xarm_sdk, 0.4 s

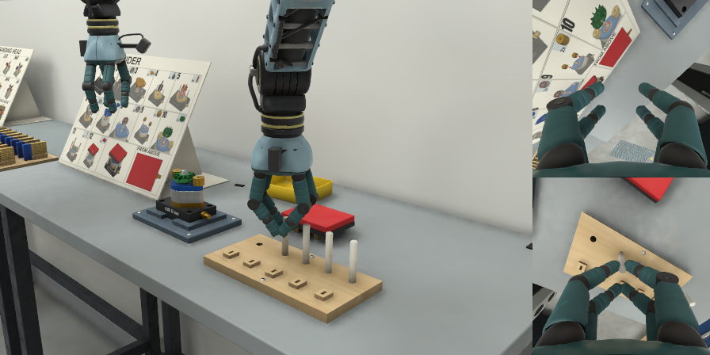R 360 -302 952, 0 0 -100, 50 -87 0, 4, tips 18 -9 131, 19 12 131, -19 6 130, -19 -5 130. L 374 189 1070, 0 0 -100, -79 -61 0, 44, tips 19 30 131, 19 -30 131, -19 -31 131, -19 30 131. Base. Camera -198 -835 1258, 67 68 -29, 71 -70 -1
right.set_servo_cartesian([360.3, -302.2, 952.0, -180.0, 0.1, 30.0])
right.set_gripper_position(30)
right.move_thumb(18.2, -8.6, 130.8)
right.move_index(18.6, 11.6, 131.1)
right.move_middle(-18.6, 5.8, 130.0)
right.move_ring(-18.6, -5.4, 130.1)
left.set_servo_cartesian([374.2, 189.5, 1069.5, 180.0, -0.1, -52.5])
left.set_gripper_position(338)
left.move_thumb(18.6, 30.3, 130.9)
left.move_index(18.6, -30.4, 131.2)
left.move_middle(-18.6, -30.8, 131.4)
left.move_ring(-18.6, 30.1, 131.1)
base.move(0.0, 0.0, 0.0)

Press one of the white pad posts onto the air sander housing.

right.set_servo_cartesian([360.9, -301.1, 988.9, -180.2, 0.1, 35.0])
right.set_gripper_position(0)
right.move_thumb(18.2, 0.8, 126.8)
right.move_index(18.6, -3.9, 124.6)
right.move_middle(-18.6, -5.4, 124.2)
right.move_ring(-18.6, 5.9, 124.2)
left.set_servo_cartesian([374.4, 189.5, 1069.5, 180.0, -0.2, -52.4])
left.set_gripper_position(335)
left.move_thumb(18.6, 29.6, 130.9)
left.move_index(18.6, -30.3, 131.3)
left.move_middle(-18.6, -31.1, 131.3)
left.move_ring(-18.6, 30.1, 131.2)
base.move(0.2, -0.2, 0.0)
